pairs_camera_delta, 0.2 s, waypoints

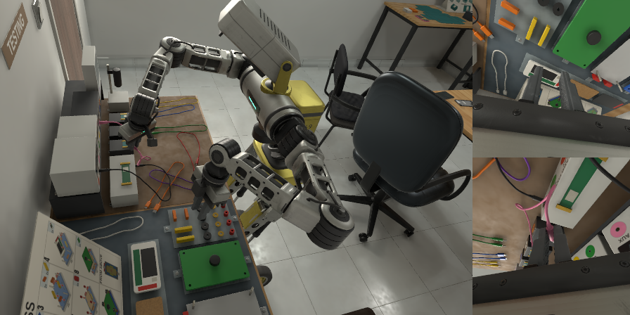R -351 -42 1072, -39 52 76, -59 49 -64, 10. L -103 147 871, -37 76 54, 53 65 -55, 26. Base. Camera 902, 15 -71 -69

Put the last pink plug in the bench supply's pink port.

R: position x=-10 y=+6 z=-13 rotation rx=+2.3 ry=-12.1 rz=-11.7 grip=-10 | L: position x=+0 y=+0 z=+0 | base forward=+0 left=+0 turn_left=+0.0
